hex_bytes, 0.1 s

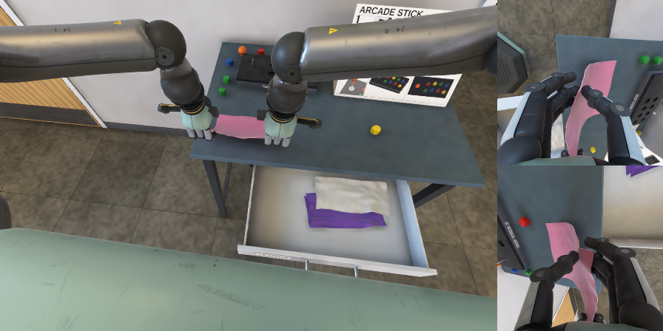R 82 543 417, 4 95 31, -14 31 -94, 0, tips 0 -11 145, 23 15 146, 0 7 145, -23 14 146. L -122 546 443, 5 95 30, 14 -30 94, 0, tips 0 11 145, 23 -14 146, 0 -7 145, -23 -14 146. Base. Head 8 60. Camera 1476, 0 87 50, 100 0 0

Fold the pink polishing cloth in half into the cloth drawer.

800800800800800800FFF800800800800800800800800800800800800800800800800800800FFF800800800800800800800800800800800800800800800800800
